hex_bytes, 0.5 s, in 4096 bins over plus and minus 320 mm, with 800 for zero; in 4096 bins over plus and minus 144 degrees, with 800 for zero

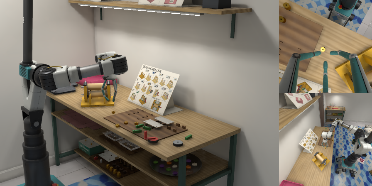R -198 764 2341, -1 100 0, -52 -1 85, 38, tips 0 -26 200, 22 13 199, -22 13 200. Base. Camera 1663, 0 29 96, 100 1 0

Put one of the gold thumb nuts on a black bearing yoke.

7F87ED8EC8007FB7B6C86800800800800800800800800800800800800
